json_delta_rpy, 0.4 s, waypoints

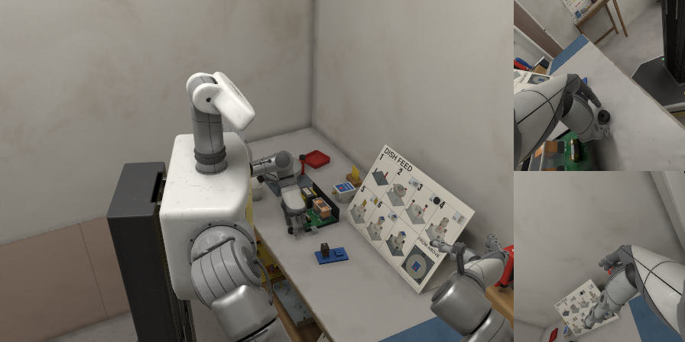R 578 -106 436, -7 97 -24, 99 4 -12, 104, tips 9 -10 133, 25 112 135, 7 113 135, -11 113 131. L 261 453 27, 0 0 -100, -35 94 0, 26, tips 14 -21 134, 16 -80 136, 7 -47 80, -11 -44 71. Base. Camera 145 -897 1165, 0 83 -55, 100 -3 -4

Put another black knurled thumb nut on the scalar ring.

{"right": {"position": {"x": -0.3, "y": 0.0, "z": 0.1}, "rotation": {"roll": 0.0, "pitch": -0.1, "yaw": 0.0}}, "left": {"position": {"x": -0.5, "y": 0.6, "z": -10.8}, "rotation": {"roll": 0.1, "pitch": 0.0, "yaw": 0.0}, "grip": 0.21, "thumb": {"thumb_x": 0.2, "thumb_y": -2.4, "thumb_z": 0.0}, "index": {"index_x": 0.3, "index_y": 1.8, "index_z": -0.1}, "middle": {"middle_x": -1.0, "middle_y": 0.0, "middle_z": 0.0}, "ring": {"ring_x": 0.0, "ring_y": 0.0, "ring_z": 0.7}}}
